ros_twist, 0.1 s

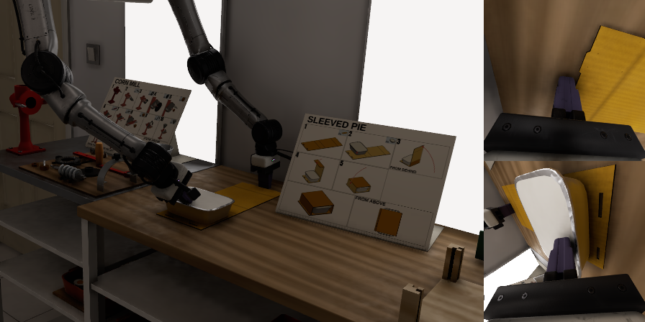R 430 -46 62, -3 71 -70, 3 -70 -71, 0. L 412 334 12, 0 5 -100, 10 -99 -5, 0. Base. Camera 1366 -999 536, -60 76 -27, 77 63 5

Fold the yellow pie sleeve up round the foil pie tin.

right_twist: {linear: {x: 0.001, y: -0.001, z: -0.010}, angular: {x: 0.00, y: 0.00, z: 0.00}}
right_gripper: {position: 0.000}
left_twist: {linear: {x: 0.010, y: -0.019, z: 0.014}, angular: {x: 0.00, y: 0.00, z: 0.00}}
left_gripper: {position: 0.000}
cmd_vel: {linear: {x: 0.000, y: 0.000}, angular: {z: 0.00}}
